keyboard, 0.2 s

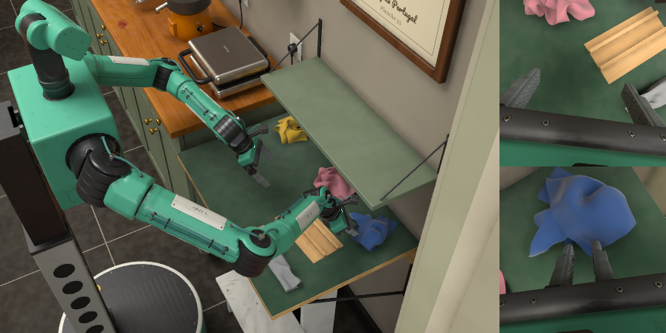R 256 1465 1104, 59 81 8, 12 1 -99, 24. L -10 1353 1269, 57 82 -9, -14 -1 -99, 110. Base. Camera 1504, -4 72 69, 100 5 0

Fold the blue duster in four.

R> d7 f8 s5 k1 e4 j4 x3
